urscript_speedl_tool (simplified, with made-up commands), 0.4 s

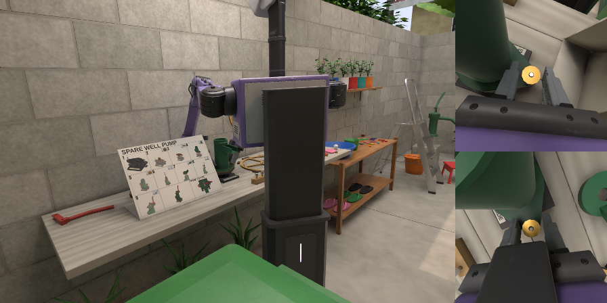R -1 400 1447, -39 90 -20, -46 0 89, 39. L -111 400 1349, 59 69 -42, -58 0 -82, 39. Base. Camera 1282, -1 23 97, 100 5 0

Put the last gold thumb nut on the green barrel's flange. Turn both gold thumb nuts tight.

right: speedl(in_tool([-0.002, -0.004, -0.002, 0.36, 0.01, -0.75]), a=5)
right: rq_move(209)
left: speedl(in_tool([-0.001, 0.004, -0.002, 0.61, -0.01, -0.58]), a=5)
left: rq_move(208)
set_base([0.000, 0.000, 0.000])
